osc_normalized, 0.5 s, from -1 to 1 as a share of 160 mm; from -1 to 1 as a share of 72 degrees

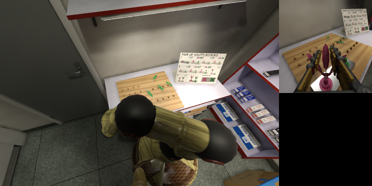R 402 90 167, 63 -71 -30, -74 -67 4, 29. Camera 38 170 897, 49 -19 -85, -35 -94 0

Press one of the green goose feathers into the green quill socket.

[0.004, 0.000, 0.190, 0.000, 0.000, -0.003, 0.56]
